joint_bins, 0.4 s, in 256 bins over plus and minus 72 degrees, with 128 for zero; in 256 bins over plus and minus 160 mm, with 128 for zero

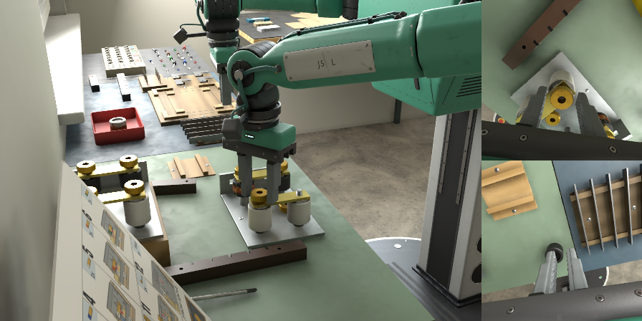R joints 91 40 -86 117 93 -93 88, 496 -134 123, 0 1 -100, -19 -98 -1, 15. L joints 107 46 -114 105 98 -76 89, 575 238 83, 0 1 -100, 54 -84 0, 40. Torso joints 488. Base. Camera 879 964 504, -32 -85 -42, -93 37 -3

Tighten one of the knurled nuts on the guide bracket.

128 128 128 128 128 128 128 34 130 127 125 128 130 130 204 93 128 128 128 128
